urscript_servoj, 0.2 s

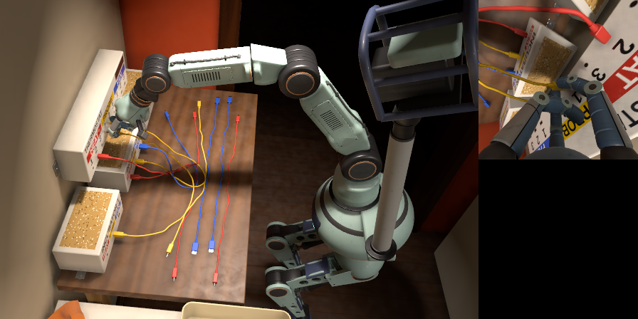R joints -5 21 68 -5 50 8, 666 38 198, 50 -1 -87, 87 -3 50, 17, tips 0 28 101, 11 -1 142, -11 0 142. Torso joints 148. Base. Camera 346 938 1129, -2 -67 -74, -100 -5 7
servoj([-0.0790, 0.3661, 1.1844, -0.0820, 0.8723, 0.1397])
rq_move(224)
set_thumb([0.000, 0.028, 0.101])
set_index([0.011, -0.001, 0.142])
set_middle([-0.011, 0.000, 0.142])
set_torso([0.148])
set_base([0.000, 0.000, 0.0000])

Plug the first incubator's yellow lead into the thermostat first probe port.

servoj([-0.0778, 0.3723, 1.1747, -0.0809, 0.8751, 0.1377])
rq_move(219)
set_thumb([0.000, 0.028, 0.102])
set_index([-0.013, -0.002, 0.128])
set_middle([0.013, -0.001, 0.128])
set_base([0.000, 0.000, -0.0001])
